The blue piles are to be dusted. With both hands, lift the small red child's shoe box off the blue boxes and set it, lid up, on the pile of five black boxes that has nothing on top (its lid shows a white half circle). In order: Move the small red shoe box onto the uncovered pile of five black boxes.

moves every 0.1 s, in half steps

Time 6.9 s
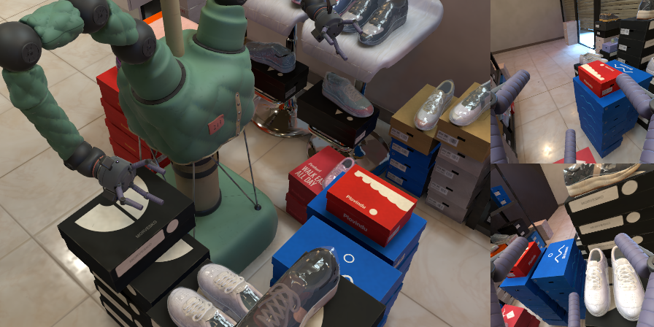C547 R447750456587507451453481414102e383659480 L580745603537507407414464463102e547654657

R499498502500500500460 L499498502500500500460
R516502503504500501460 L504502489501498504460
R542508506511498506460 L510508470504496512460
R578516507521498513500 L519518443508492522500
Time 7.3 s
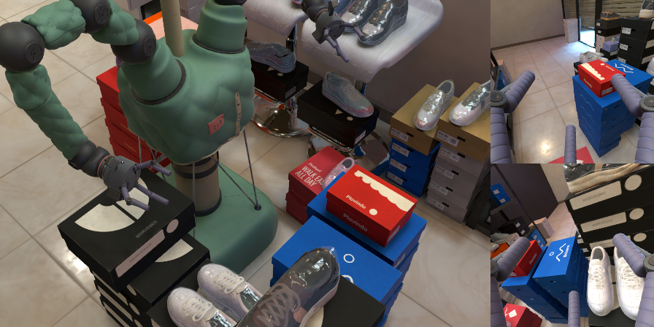C547 R451751457587511452454483413093e385659479 L581746599538510408416461462085e548654656

R606522510528496518460 L526526422511488531460
R622526513534496520460 L530532411511486535460
R628530515534496520460 L531534407513486536460
R628530515535496522460 L531534407513486536473
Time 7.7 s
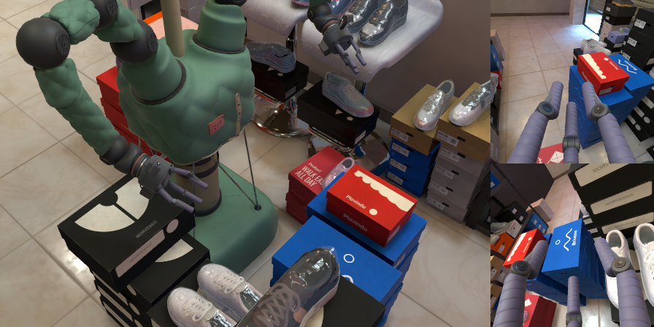C547 R473756458586530458458496410059e401654475 L587753583541525412430447452020e552651647

R628530515535496522460 L531534407513486538500
R628528515535496522460 L530536409513486538500
R628528515535496520472 L530536409515486539500
R628528515535496520500 L529536406515484539500
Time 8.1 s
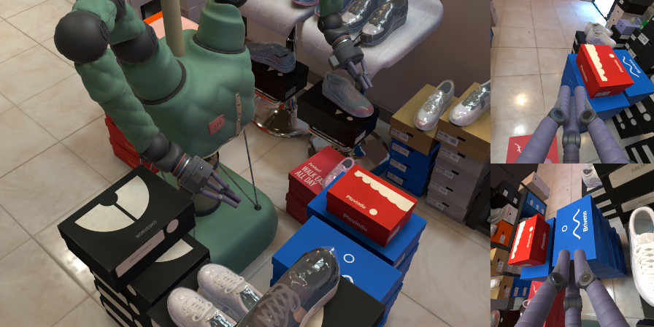C547 R497762461582549469460510409007e421649472 L593760566540542418448437442007e556650635

R628530513534496520500 L529534406513484536500
R628530513533496522500 L531536407513484536500
R628532513533496522500 L530536409513486536500
R628530515535496520500 L530538409513486538500
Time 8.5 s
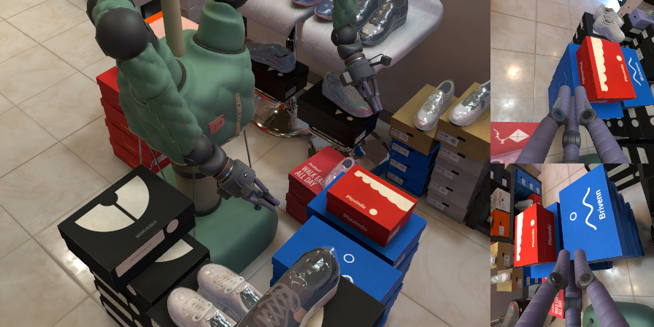C547 R520769463575564483460524412007e441648473 L598767549536557426469432433007e561649621

R626532515535496520500 L528538408513486538500
R618530514532496519500 L527536414512486534500
R606530512528496518500 L523534423511488531500
R595526513527496515500 L520530433509488528500
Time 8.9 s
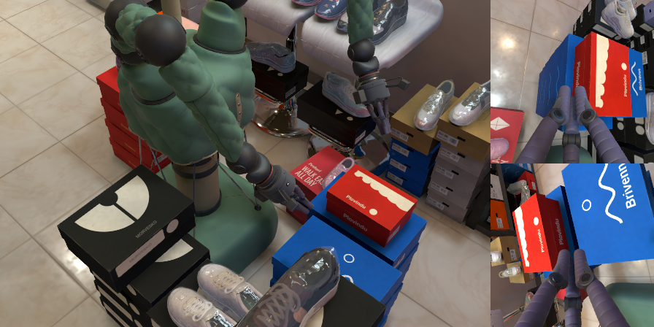C547 R541775466567574499458537417007e459651472 L603774534528569433489433427007e565652607

R579522510523498514500 L517526442509490524500
R566520510518498510500 L514522452508492520500
R554518508516500509500 L511520461508494515500
R552518509515500507500 L510518463506494515500
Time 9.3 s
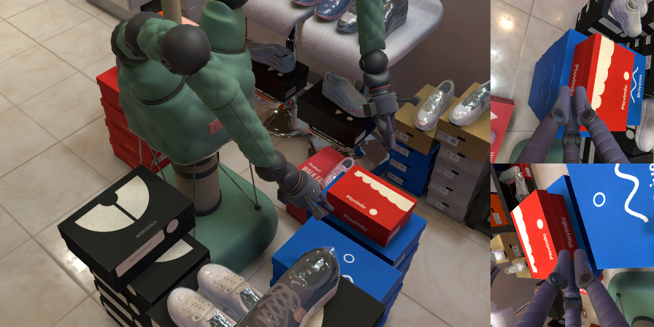C547 R554779467561579509457543421007e471656471 L606779525522575438501436423007e569656599

R552518509515500507500 L508518463506494515500
R552522509516498508500 L510522463505494516500
R552522509516498509500 L510522463505494516500
R547524510516498509500 L508526465505494516500
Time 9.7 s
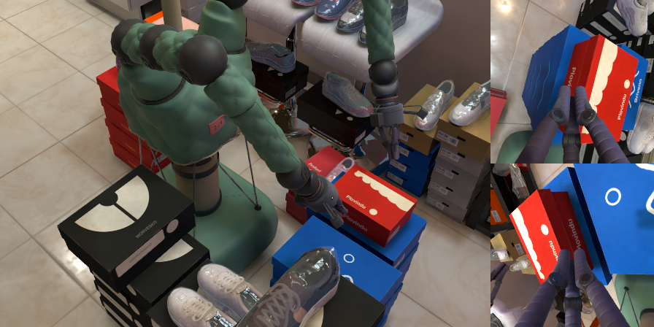C547 R564783469557581518455548425007e479662471 L608784519516579441511439421007e572659592

R540526511514498509500 L506524468506494515500
R528524509510500508500 L504520476504494512500
R517514506507500504500
L499502496
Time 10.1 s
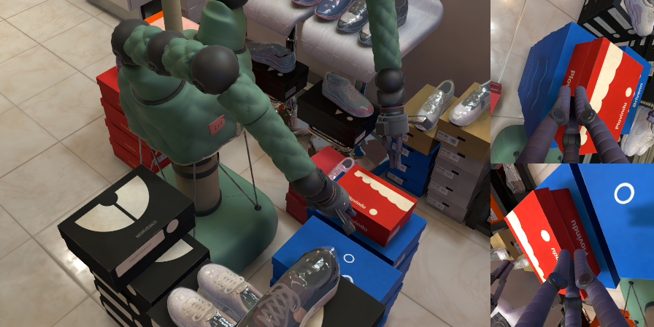C547 R569788470553582523453551427007e484669472 L610787515512582444517442420007e574663587

hold
hold
L496498501
R497498501
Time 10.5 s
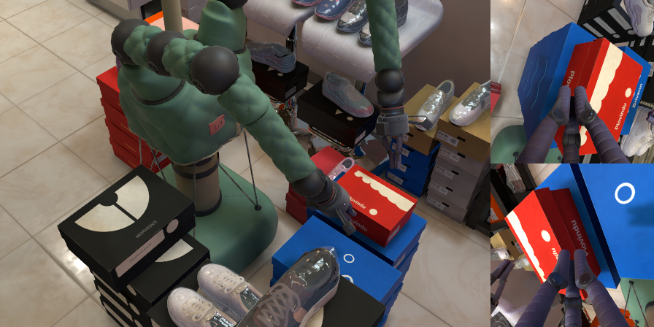C547 R569788470553581523454551428007e484669472 L609787514513582444517442420007e574663587

R499508504 L494508498
R504532508 L491532495
R510562514 L485562489
R516584520 L481584481498500499500
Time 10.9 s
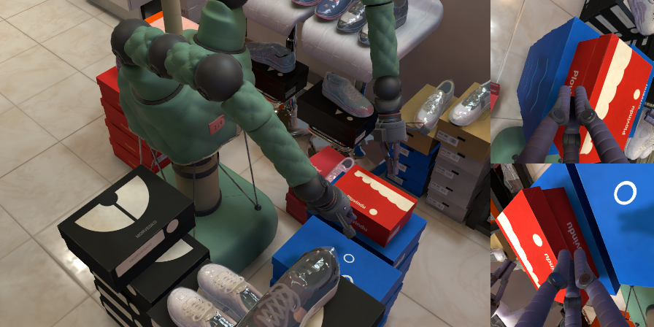C547 R570795471553582524453551428007e486674472 L608795513512582444517442420007e575668586

R520588523498502499500 L478586478
R520572523 L478572478
R518548523 L479548480
R515522520 L481522481
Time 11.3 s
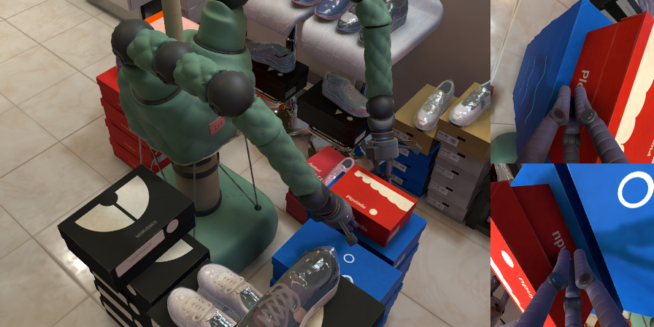C547 R574808476553582523453551428007e492686473 L605807509512581443517442421007e576680581

R511506516 L482506485500500500500
R509498511 L487498489
R505494510 L488496492
R504490512 L488492492
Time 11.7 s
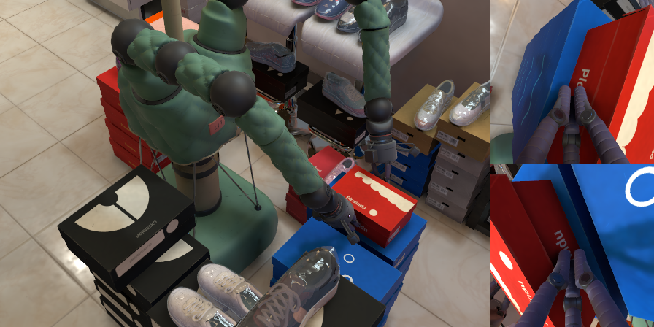C547 R576808476553582522452550428007e493687475 L604808508513581444517442420007e575681579

R503482511 L486482491
R501468511 L485468493
R501452511 L485452493
R503436511 L487438494
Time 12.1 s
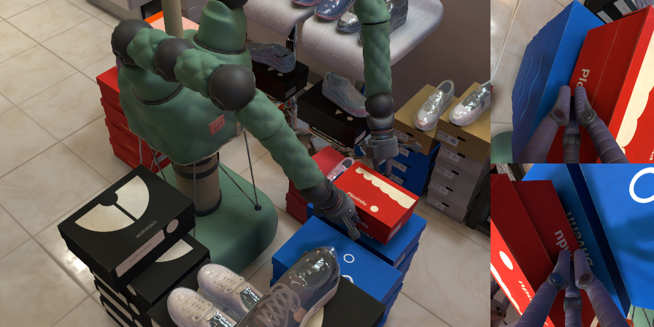C547 R575802477553582521452550427007e493682475 L604802508513582444517442420007e574677580

R503434511 L487434494
R503442509 L485442493
R501458509 L485458495
R501474509 L485476493
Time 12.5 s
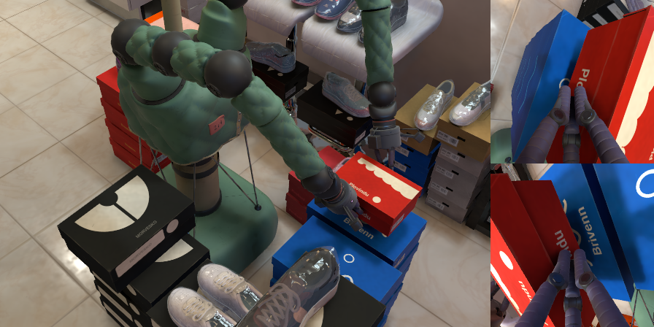C547 R576793477553582521452550428007e491674476 L604793508513582444517442420007e573668581

hold
hold
hold
R487494506503502499500 L475496487497506501500
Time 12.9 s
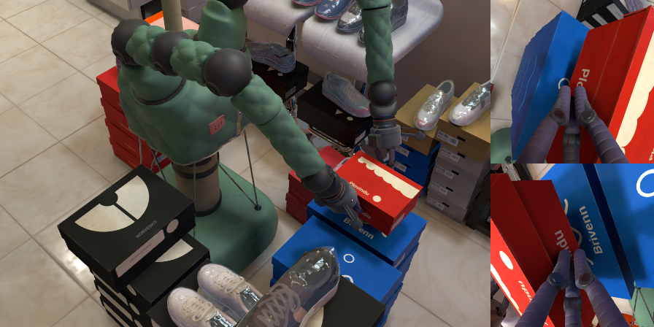C547 R575793476553582521452550428007e491673476 L604792507513582444517442420007e573667581

R468492500503506499500 L460494476497510501500
R442488491503512499500 L439490463497516501500
R423486485503516499500 L423488451497520501500
R411486483503518499500 L415486446497524501500
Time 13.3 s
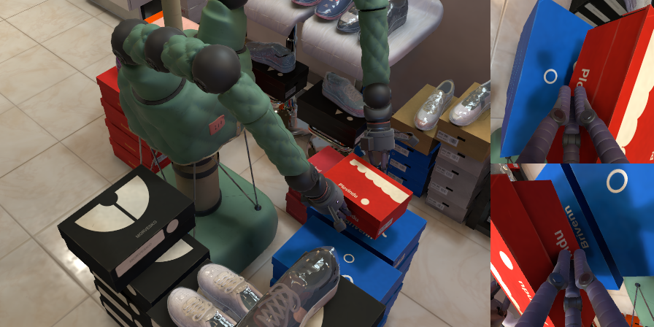C547 R565791473555582517446550432007e485669473 L596791502509581443510442419007e571666578

R408488486503520499500 L411486449499524502500
R407488488501520498500 L409488451499524502500
R400488490501522498500 L403490449497526501500
R391488491501524498500e425474492 L395490448497528503500
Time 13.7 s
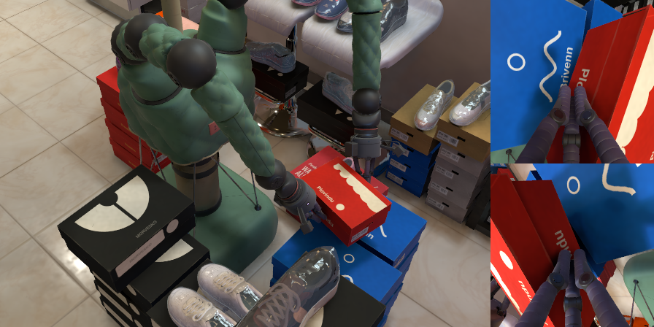C547 R547789469557582509438550440007e473663470 L582789493500582442498442418007e568664572

R382488492503526499500 L385490447497530503500
R378488493501528498500 L379488447499532502500
R373488496501530498500 L372488447499534502500
R372488499501532498500 L367488449499534502500
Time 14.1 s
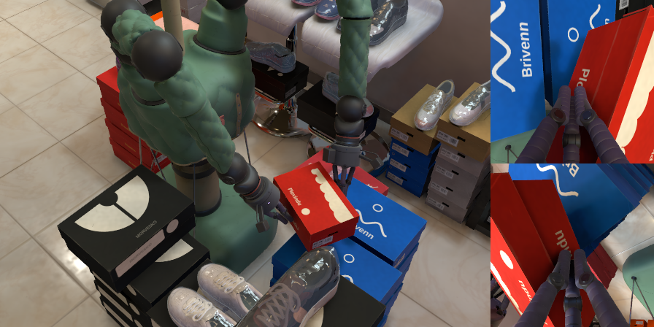C547 R524788467558581499428551453007e457658470 L563787484490582444483443420007e562662563

R370488503500532500500 L364492453497534503500
R372490504500532500500 L363492456497536503500
R371490508500532500500 L362494460499536504500
R372492510501532498500 L358494463499536504500
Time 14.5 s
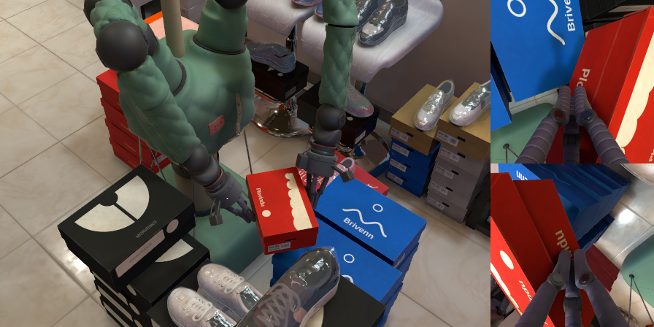C547 R500787467556582487419550469007e440654473 L541786476479582447467443425007e554660554

R372492512501532498500 L358494465499536504500
R373492515501532498500 L356494471499536504500
R374492517500532500500 L355494475499536504500
R375494521498532499500 L353496478501536504500
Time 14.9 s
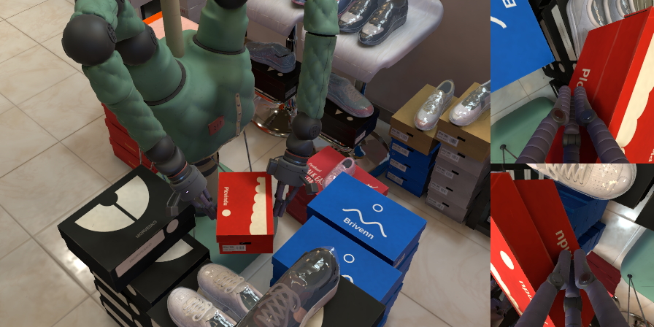C547 R476786469552582476415550486007e424652475 L518785469469582452453443433007e544659544

R376494524498532499500 L352498482501536504500
R377496527501532498500 L350498488501536504500
R379496529501532498500 L351498492501536504500
R381496534501532498500 L349500496501536504500
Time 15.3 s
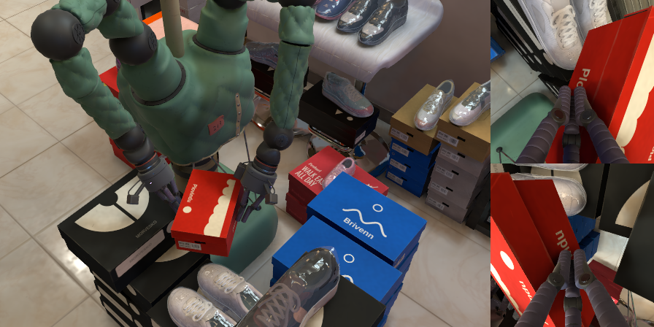C547 R453786474547582466414551503006e407652480 L494785465459582460440443444007e531659534

R382496537498532499500 L350502501501536504500
R384498539498532499500 L351502503501536504500
R387500542498532499500e408514541 L351502509501536504500
R390500546500532500500e411514546 L352504514501536504500
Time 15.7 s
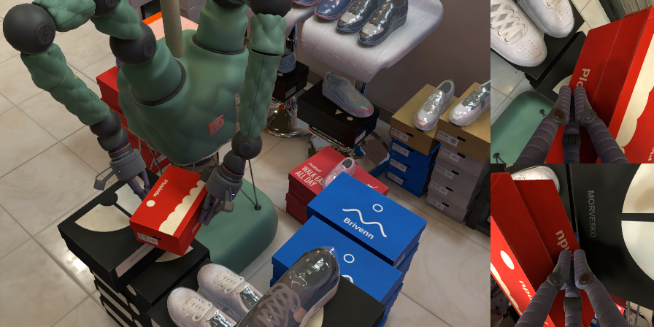C547 R431786481538582457416550521006e391653487 L469785464452582469430443458007e515660527

R392502551501532498500 L354506521501534504500
R394506551499530497500 L356510526501534504500
R404510552499528497500 L365512531501532503500
R413510551498526499500 L377512535501528503500
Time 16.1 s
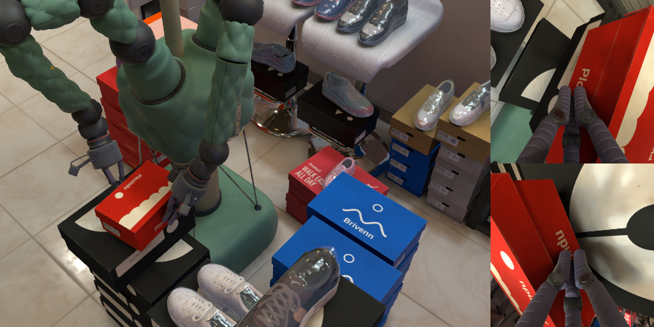C547 R411788490530582450422551536006e375655498 L446787467447582478423443472007e499662523

R429510548500522500500 L395514537503524503500
R444512542500518500500 L412518536503520503500
R460520531499512497500 L434522533503516503500
R475524523499508497500 L451526528501512503500
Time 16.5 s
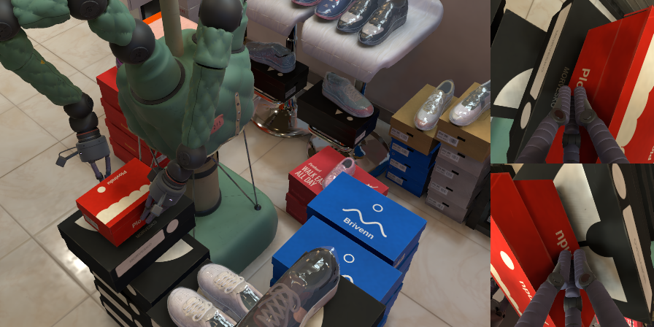C547 R400791498524582448426550544006e366658507 L432790471445582484421442480007e487665521

R489522513 L469526523501508503500
R501518504 L482524517
R506514500 L491518514
R509510499 L493514515
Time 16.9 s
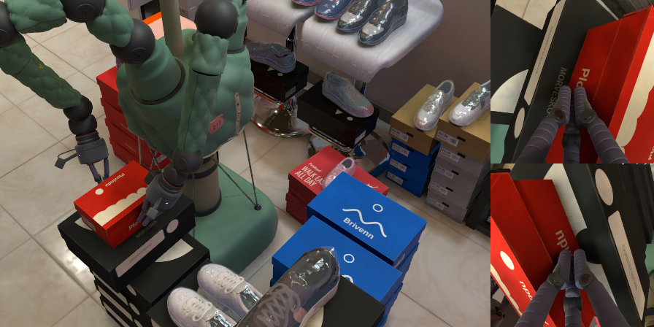C547 R398795499523582448426550545006e363663509 L430794471444582485421442481007e485669520

hold
hold
R511496499499500497500
hold
hold
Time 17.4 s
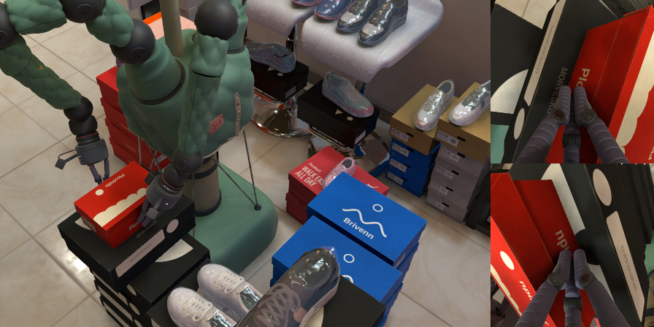C547 R398796499523582448426550546006e363664509 L430795471444582485421442481007e485669520

R503498503 L500502506
R495494509 L508498501
R485482514497500501500 L517484493
R473464516497500503540 L526464485502500501540
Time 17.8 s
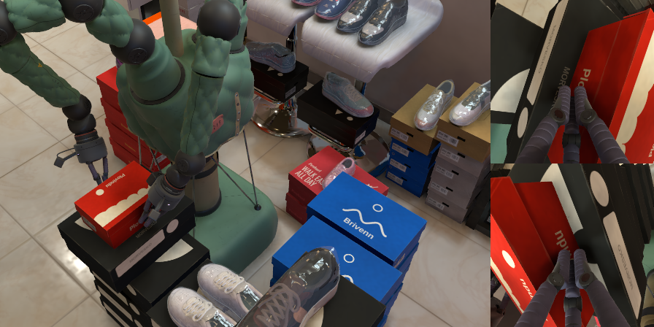C547 R397794500523582447426550545007e362663511 L432794471443581486421442481007e486670520

R465436511495502509540 L530436487502500501540
R457412503496502513540 L530412491502500501540
R458392492494504517540 L528390497500500500540
R462384487494502519540 L525384500502502501540
